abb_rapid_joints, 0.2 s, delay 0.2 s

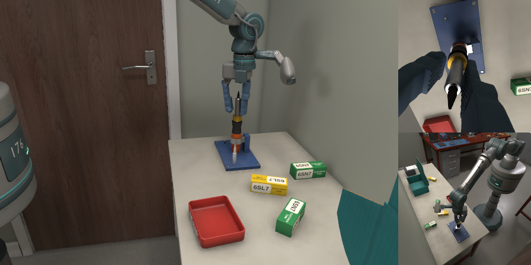R joints -10 71 52 0 58 132, 758 125 162, 0 0 -100, 84 -54 0, 26. Torso joints 356. Camera 422 -656 478, 22 88 -42, 97 -25 -1
MoveAbsJ [-9.7,70.5,51.6,0.2,57.7,132.4], vmax, fine, tool0;
g_MoveTo 26.2;
Set_torso [355.6];

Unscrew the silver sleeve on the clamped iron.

MoveAbsJ [-9.7,69.5,53.8,-0.2,56.7,167.3], vmax, fine, tool0;
